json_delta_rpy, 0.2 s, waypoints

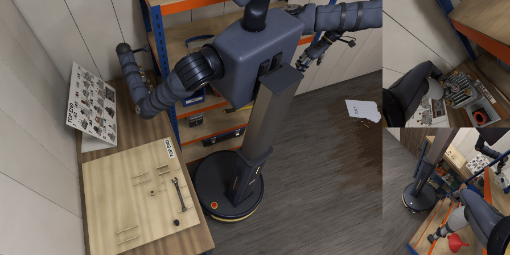R 17 -467 242, 0 0 -100, 13 99 0, 96, tips 15 -12 123, 21 106 124, 4 106 125, -13 107 122, -28 104 102. L 617 252 215, 0 0 -100, -94 34 0, 1, tips 16 -34 124, 16 -56 126, 7 -45 63, -10 -43 56, -22 -42 51. Base. Camera -417 558 1135, 47 -30 -83, -58 -81 -4

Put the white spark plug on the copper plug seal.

{"right": {"position": {"x": -0.2, "y": 0.0, "z": 0.0}, "thumb": {"thumb_x": 0.0, "thumb_y": 0.1, "thumb_z": 0.0}, "index": {"index_x": 0.0, "index_y": -0.1, "index_z": 0.0}, "middle": {"middle_x": 0.0, "middle_y": -0.1, "middle_z": 0.0}, "ring": {"ring_x": 0.0, "ring_y": -0.1, "ring_z": 0.0}}, "left": {"position": {"x": 0.1, "y": -0.2, "z": -3.1}, "grip": 0.00, "thumb": {"thumb_x": 1.3, "thumb_y": -14.0, "thumb_z": -4.1}, "index": {"index_x": 2.3, "index_y": 13.5, "index_z": -5.2}, "middle": {"middle_x": 0.0, "middle_y": 0.0, "middle_z": -0.2}, "ring": {"ring_x": -0.1, "ring_y": -0.2, "ring_z": -0.1}, "little": {"little_x": 0.5, "little_y": 0.4, "little_z": 0.3}}, "base": {"forward": 0.1, "left": 0.0, "turn_left": 0.0}}
